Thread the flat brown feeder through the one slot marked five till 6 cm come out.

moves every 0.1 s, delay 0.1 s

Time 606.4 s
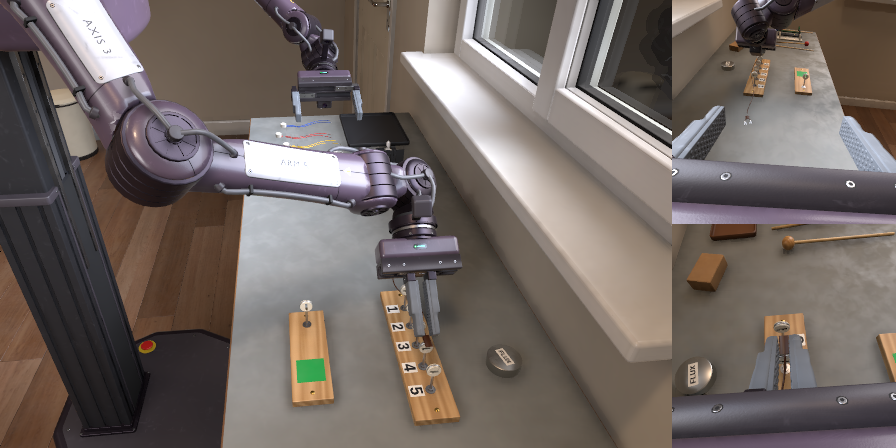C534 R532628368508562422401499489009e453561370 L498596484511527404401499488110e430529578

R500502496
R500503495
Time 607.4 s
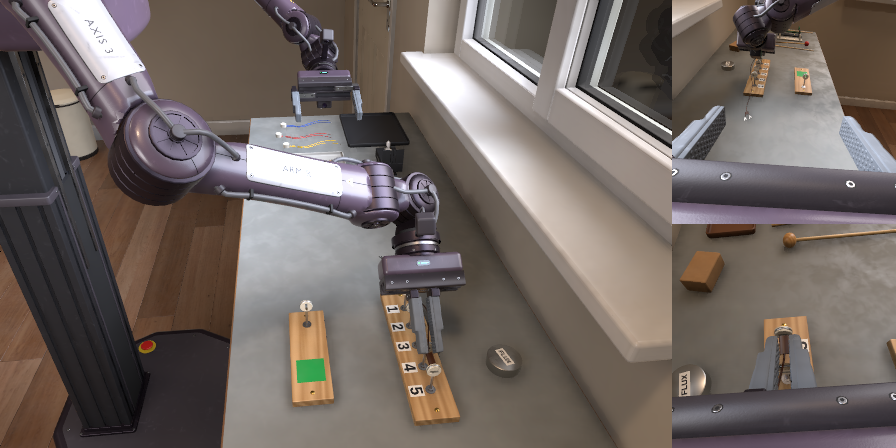C534 R533632364508562422401499489009e453561371 L498596484511527404401499488110e430529578

hold
hold
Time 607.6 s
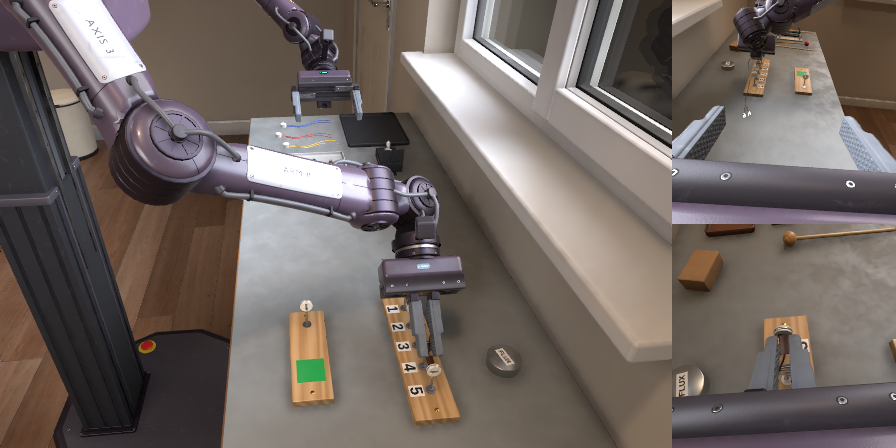C534 R533633364508562422401500489009e453561371 L498596484511527404401499488110e430529578

hold
hold
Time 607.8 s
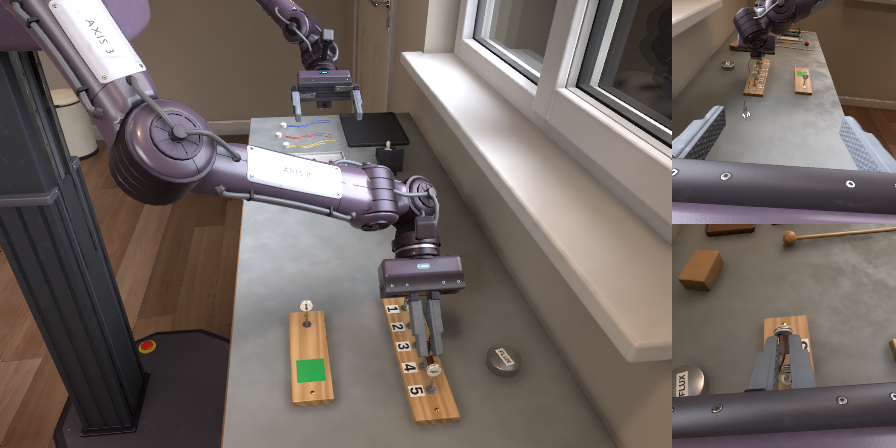C534 R532633364508562422401499489009e453561371 L498596484511527404401499488110e430529578

hold
hold
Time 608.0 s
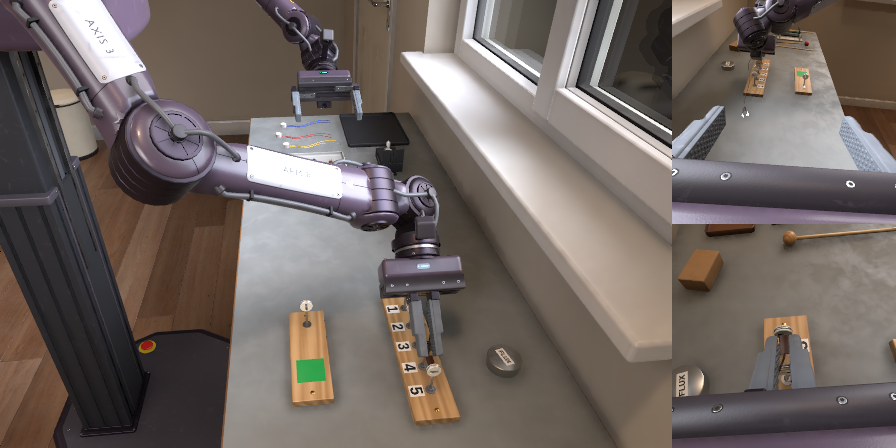C534 R532633364508562422401499489009e453561371 L498596484511527404401499488110e430529578

hold
hold
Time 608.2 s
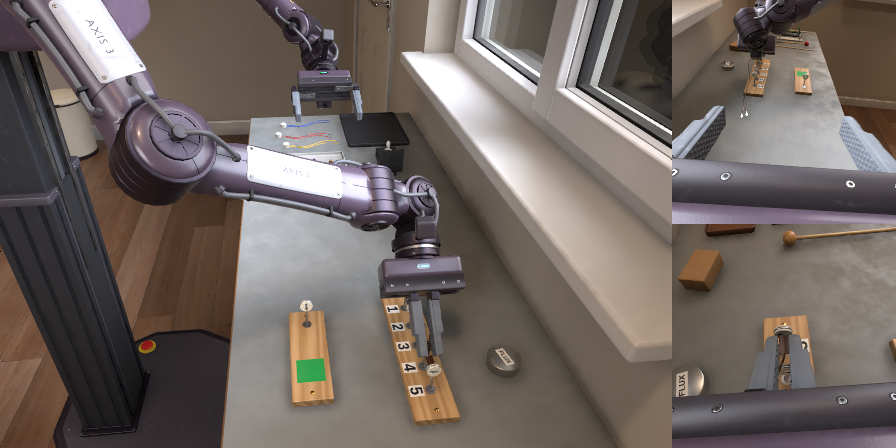C534 R532633364508562422401499489009e453561371 L498596484511527404401499488110e430529578

hold
hold
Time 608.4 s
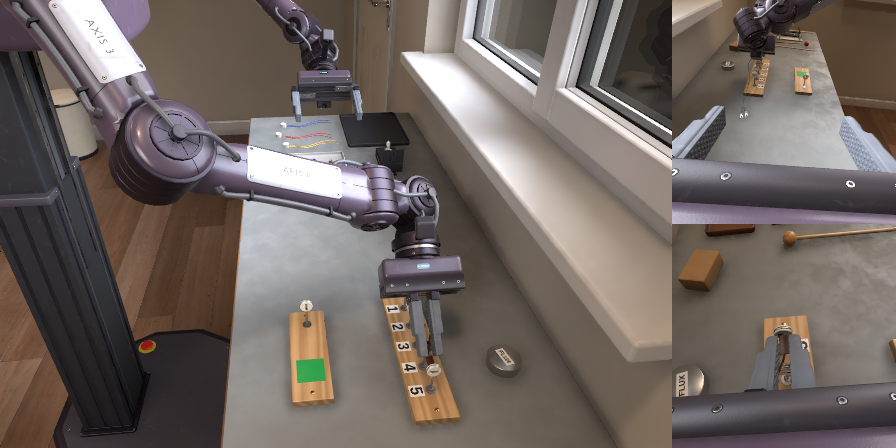C534 R532633364508562422401499489009e453561371 L498596484511527404401499488110e430529578

hold
R499500500501500500500
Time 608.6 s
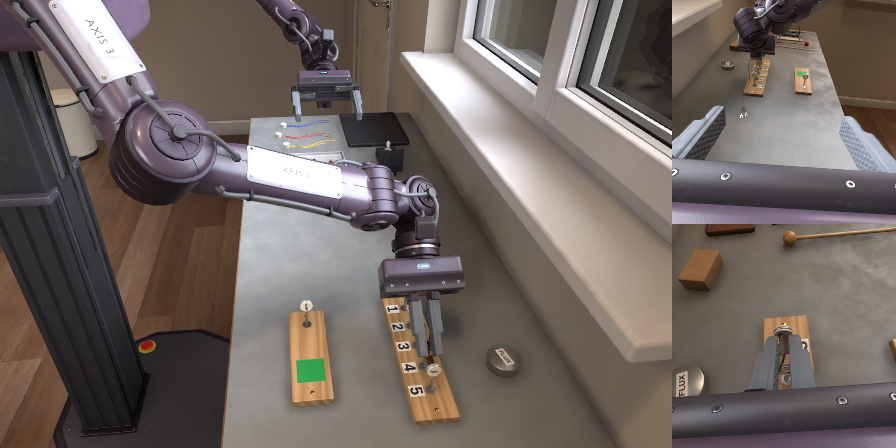C534 R532633364508562422401499489009e453561371 L498596484511527404401499488110e430529578

R500500499
R500500498501500500500
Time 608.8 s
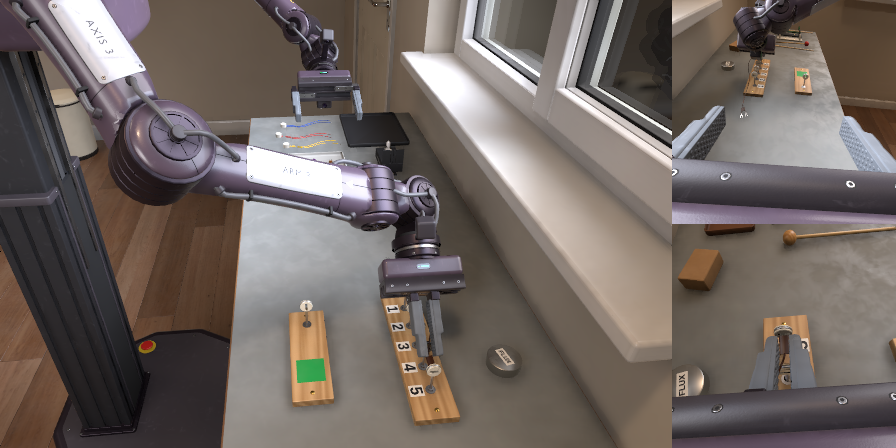C534 R533633364508562422401499489009e453561371 L498596484511527404401499488110e430529578

R499499497
R499499497
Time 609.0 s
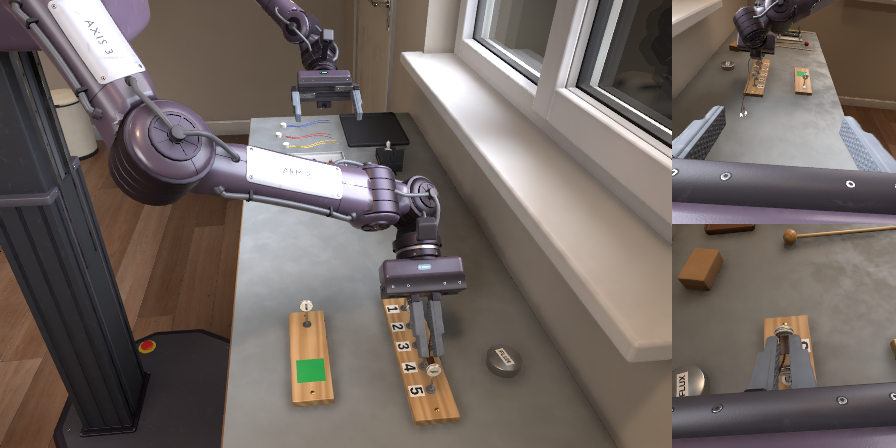C534 R533633364508563423401499489009e453561370 L498596484511527404401499488110e430529578

R499500496
R500500495
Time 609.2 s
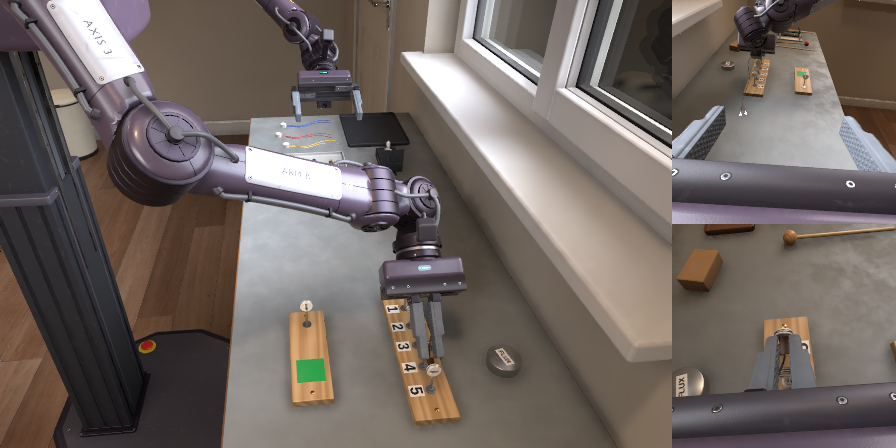C534 R533633363508563423401499489009e453561370 L498596484511527404401499488110e430529578

R500499495
R500499495
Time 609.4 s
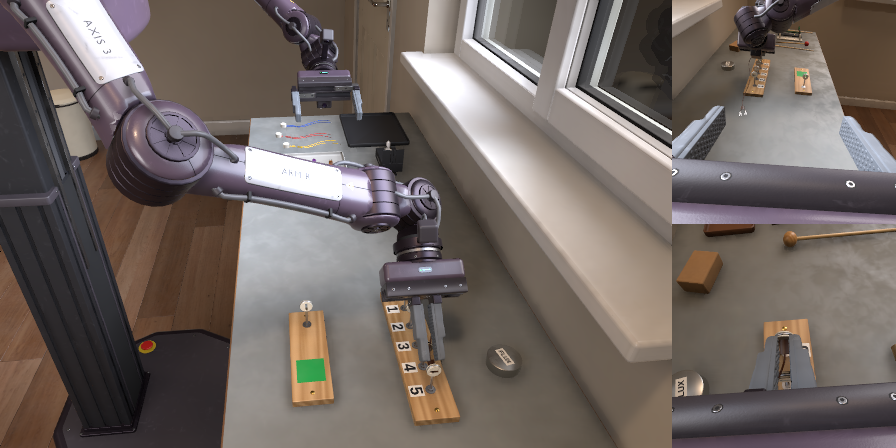C534 R533633362508563423401499489009e453561370 L498596484511527404401499488110e430529578

R499499496
hold
